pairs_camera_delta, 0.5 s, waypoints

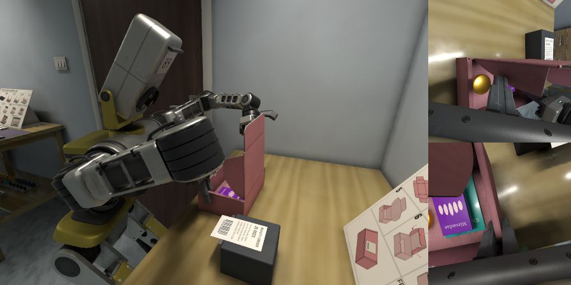R -17 170 653, 26 94 21, -45 31 -84, 9. L 140 33 764, -2 93 -38, -56 -32 -77, 0. Base. Camera 436, -1 -94 -34

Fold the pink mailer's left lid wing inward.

R: position x=+0 y=+3 z=+2 rotation rx=+0.2 ry=-0.3 rz=+0.5 grip=-3 | L: position x=+28 y=+16 z=-43 rotation rx=-4.6 ry=+2.9 rz=-7.2 grip=+1 | base forward=+0 left=+0 turn_left=+0.0
